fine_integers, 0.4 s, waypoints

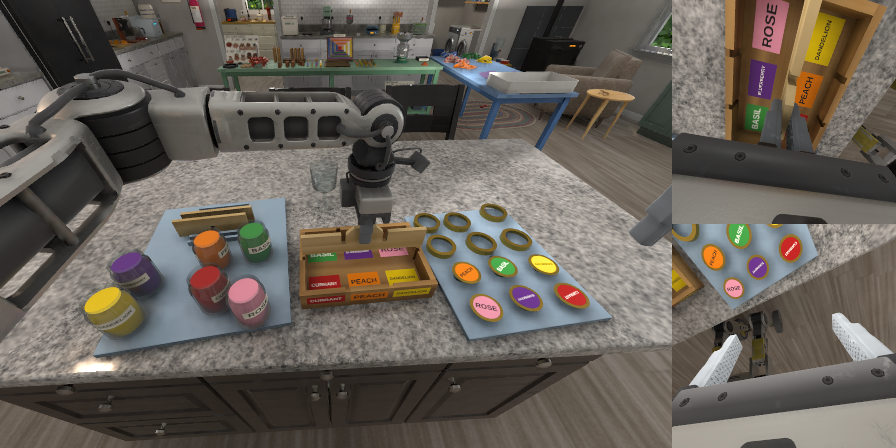R 357 -330 248, 0 0 -100, 0 -100 0, 110. L 466 14 97, 0 0 -100, -97 -25 0, 8. Base. Head 9 42. Camera 123 13 426, 74 12 -67, 16 -99 0
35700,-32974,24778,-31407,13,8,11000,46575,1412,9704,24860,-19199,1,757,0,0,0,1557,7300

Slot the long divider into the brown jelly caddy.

35684,-32964,24806,-31408,14,10,11000,46495,1543,8519,24745,-19103,247,38,-24,-1,-1,1577,7300
